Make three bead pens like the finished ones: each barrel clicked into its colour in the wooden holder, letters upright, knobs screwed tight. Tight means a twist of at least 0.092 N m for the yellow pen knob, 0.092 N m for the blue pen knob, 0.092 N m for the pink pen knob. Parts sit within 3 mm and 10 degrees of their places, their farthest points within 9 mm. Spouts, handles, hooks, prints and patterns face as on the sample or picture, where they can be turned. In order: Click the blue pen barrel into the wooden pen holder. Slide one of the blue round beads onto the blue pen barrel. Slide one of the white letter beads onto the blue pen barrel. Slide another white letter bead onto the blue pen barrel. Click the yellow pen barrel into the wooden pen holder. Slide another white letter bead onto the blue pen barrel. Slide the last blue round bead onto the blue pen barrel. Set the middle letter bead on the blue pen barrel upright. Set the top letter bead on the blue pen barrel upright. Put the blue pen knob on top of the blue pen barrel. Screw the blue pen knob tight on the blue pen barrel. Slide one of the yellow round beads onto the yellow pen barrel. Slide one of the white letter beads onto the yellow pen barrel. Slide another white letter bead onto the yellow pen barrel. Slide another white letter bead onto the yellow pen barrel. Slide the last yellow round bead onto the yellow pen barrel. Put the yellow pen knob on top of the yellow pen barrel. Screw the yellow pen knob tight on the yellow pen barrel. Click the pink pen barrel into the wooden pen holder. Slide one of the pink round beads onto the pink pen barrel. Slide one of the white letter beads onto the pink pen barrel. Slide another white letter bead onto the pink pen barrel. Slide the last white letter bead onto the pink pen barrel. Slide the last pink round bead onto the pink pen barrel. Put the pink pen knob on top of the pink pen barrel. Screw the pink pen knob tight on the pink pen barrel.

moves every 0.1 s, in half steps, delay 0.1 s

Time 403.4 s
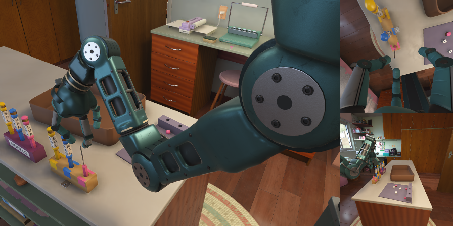C534 R450604375501600500599499516056t500477652i556532653m481511653e500592342

R561512570500516500500
R573522581500518500500
R576528584500518500500
R574532583500518500500
R573534581500518500500
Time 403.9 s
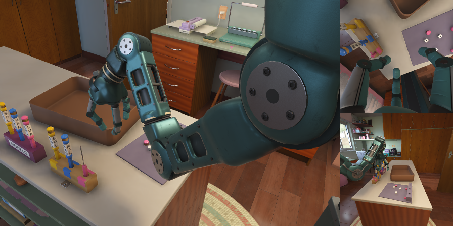C534 R467608394501600499600499501056t500477652i556532653m481511653e509592349

R574534583502518499500
R574536583502518499500
R573538581502518499500
R572540579502518499500
R572542579502518499500
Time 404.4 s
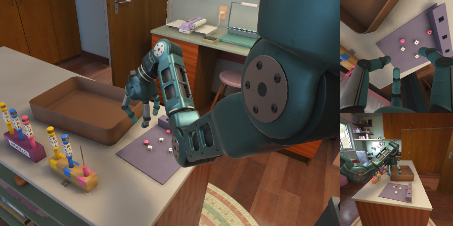C534 R487617415500600499599499485057t500477652i556532653m481511653e519590356

R571546580503516501500
R570548578503516501500
R567552575502516499500
R554550560502514499500
R538546546502510499500
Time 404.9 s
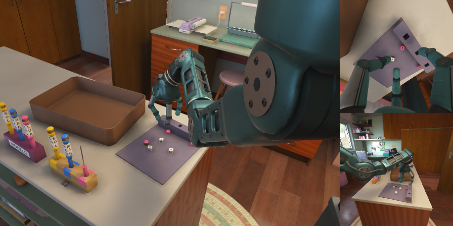C534 R507630436500600499595500469056t500477652i556532653m481511653e530583366

R521534527502506499500
R508522510
R501512502
hold
hold
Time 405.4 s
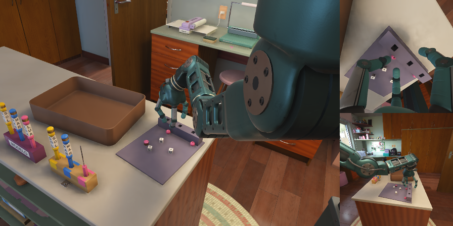C534 R510635440500600500594500466056t500477652i556532653m481511653e531581368

hold
hold
R499522498
R499540498
R500546500
R501540502
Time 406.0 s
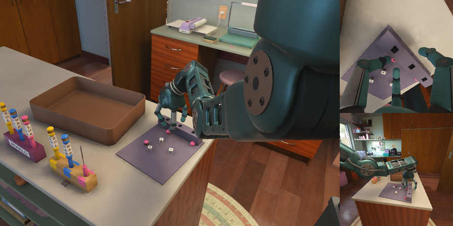C534 R509640440500600500594500466056t500477652i556532653m481511653e531581368

R500530500
R500520500
R500510500
hold
hold
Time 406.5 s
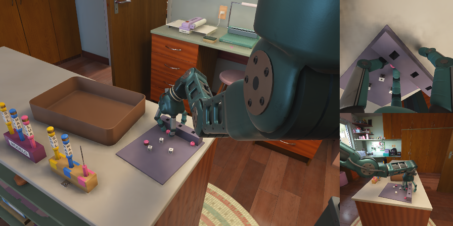C534 R510645440500600500594500466056t500477652i556532653m482511653e531580369

Rt500502500m501499500
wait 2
Rt500502500
Rm501499500
Rt500502500
Rt500502500
hold
Rt500502500m501499500
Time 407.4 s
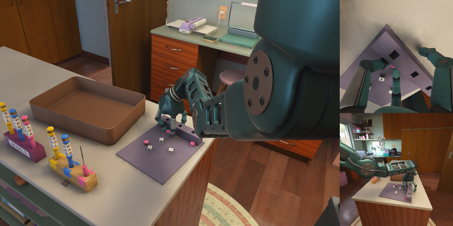C534 R510645440500600500594500466052t500481653i556532653m483510653e531580368

hold
Rt500502500
Rt500502500
hold
Rt500502500m501499500
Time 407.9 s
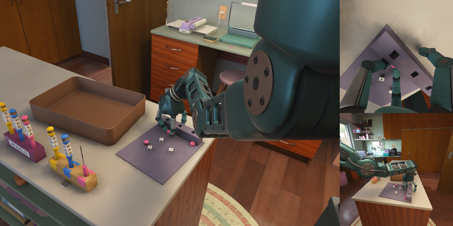C534 R510645440500600500594500466051t500483653i556532653m483510653e531580368

hold
Rt500502499
hold
Rm501499500
hold
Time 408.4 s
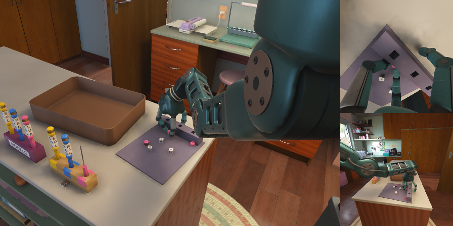C534 R510645440500600500594500466050t500485652i556532653m483510653e531580368

Rt500499500
hold
Rt500499501
hold
Rt500501500
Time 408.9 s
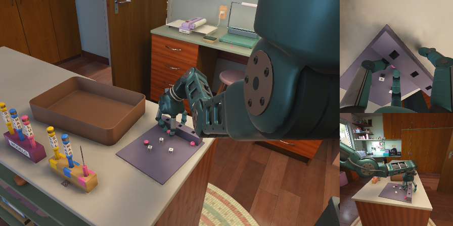C534 R510645440500600500594500466051t500483653i556532653m483510653e531580368

Rt500502499
Rt500503499
Rt500503499
hold
Rt500501499
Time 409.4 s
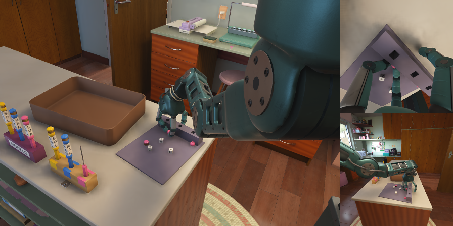C534 R510645440500600500594500466050t500485653i556532653m483510653e531580368

Rt500500499
Rt500499500
Rt500498500
Rt500498501
Rt500500501
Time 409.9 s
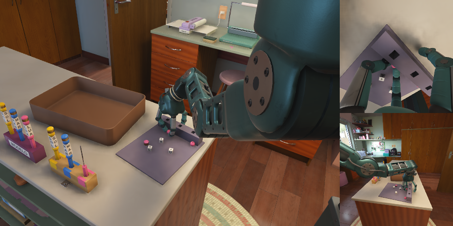C534 R510645440500600500594500466051t500483652i556532653m483510653e531580368

Rt500501500
hold
Rt500502499
Rt500502499
Rt500502499
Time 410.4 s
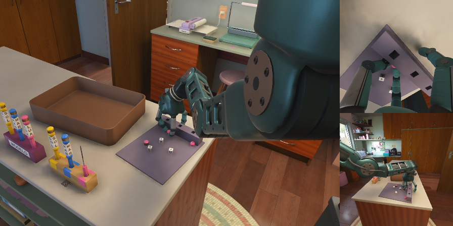C534 R510645440500600500594500466050t500484652i556532653m483510653e531580368

Rt500502500
R501500502
R501480502
R497456499t500501500
R490430489500498500500t500499500
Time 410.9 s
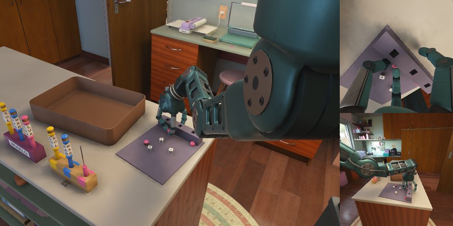C534 R509641440500600500594500466050t500485653i556532653m483510654e531581368

R477414476500496500500
R462418460500492500500
R445430442498488501500t500500499
R436444433498486501500
R432452428498484501500
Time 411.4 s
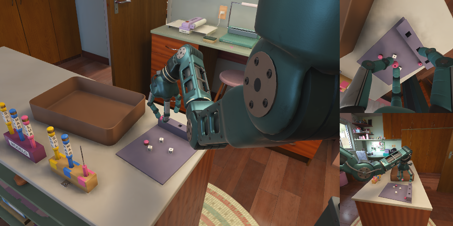C534 R499621428500600501597500474050t500483652i556532653m483510654e526586362

R429460424498484501500
R428464423498484501500t500501500
R428470421498484501500t500502500
R426472421500484500500
R426476421500484500500
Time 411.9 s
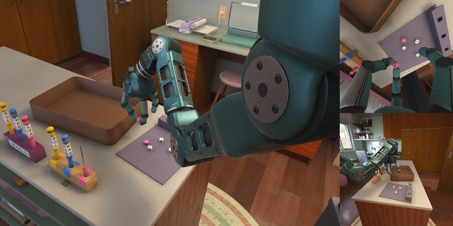C534 R482612410500600500599500487050t500484652i556532653m483510654e519590356

R426478421498484501500t500501500
R427480419498484501500
R425480419498484501500
R426482421498484501500t500499500
R429484424500486500500
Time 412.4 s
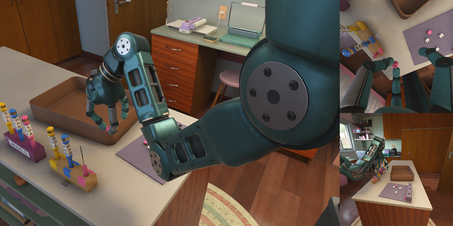C534 R460605387500600500600500503050t500484653i556532653m483510654e506592347

R438488434500488500500
R451492447498490501500t500501500
R470496468498492501500
R486500484t500502500
R494502494t500502499
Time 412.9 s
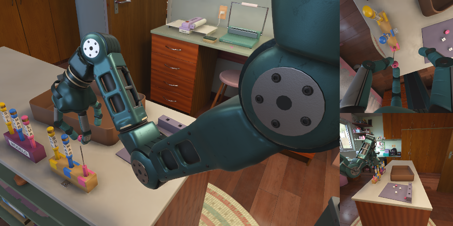C534 R449602375500600500599500511050t500484653i556532653m484510654e499591343

hold
Rt500501499
Rt500500499
Rt500499500
Rt500498501
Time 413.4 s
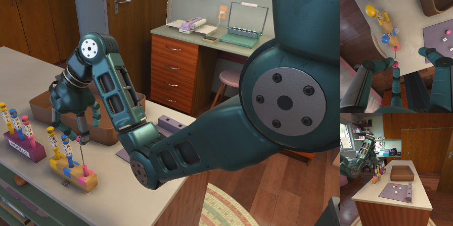C534 R448602375500600500599500511050t500484652i556532653m483510654e499591342

Rt500499501
hold
Rt500501500
R500504500
R498510501498500494500
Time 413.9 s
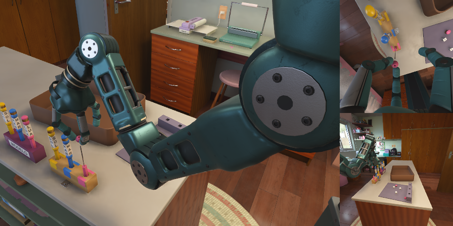C534 R448603375500600500599500511050t500483653i556532653m484509653e499592342

R498518501496500487500
R496522501496500487500t500502499
R496522501497500491500
R498520501
R500518500499500498500t500501499
